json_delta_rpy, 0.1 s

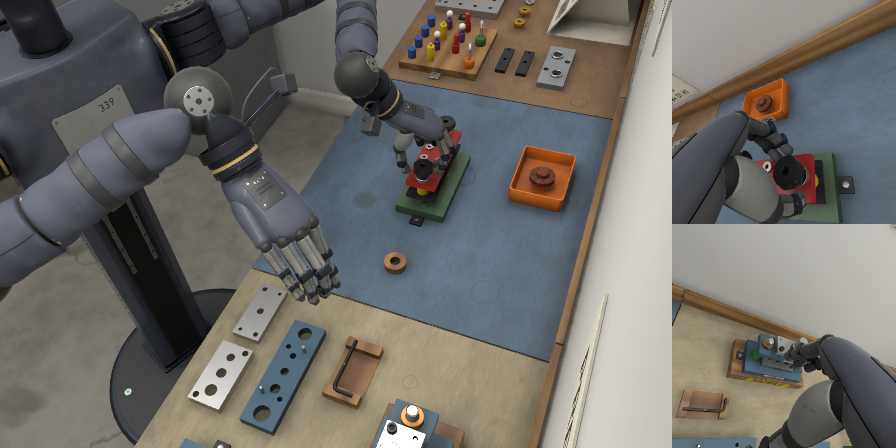R 573 37 313, 0 0 -100, 100 0 0, 96, tips 15 -12 123, 21 106 124, 4 106 125, -13 107 122, -28 104 102. L 441 412 115, 0 -1 -100, -69 -73 0, 40, tips 15 -19 125, 23 -75 126, 6 -74 125, -10 -40 66, -21 -39 59. Camera 1002 -218 915, -54 40 -74, 68 73 -10

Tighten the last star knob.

{"left": {"rotation": {"roll": -0.3, "pitch": -0.2, "yaw": 11.9}}}
